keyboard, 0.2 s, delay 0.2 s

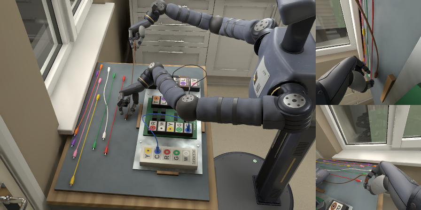R -103 829 1221, -5 71 -70, -100 0 8, 0, tips 15 38 124, 16 59 126, 7 45 63, -10 43 56, -22 42 51. L -131 935 876, -13 59 -80, 99 0 -17, 10, tips 15 -30 124, 15 -65 126, 6 -44 74, -10 -40 66, -21 -39 60. Base. Camera 977, 0 71 70, 100 -1 0

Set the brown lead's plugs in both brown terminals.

L> a6 f3 w2
